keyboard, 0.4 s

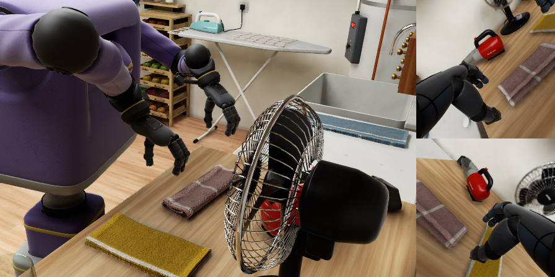R -81 445 823, 4 100 -3, 88 -5 -47, 60, tips 17 2 106, 26 78 107, 7 78 107. L 49 448 1054, 4 100 -3, -75 5 66, 60, tips 17 -3 105, 26 -78 107, 7 -78 107. Camera 580, 2 42 91, 100 -4 0

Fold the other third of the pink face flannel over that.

esc
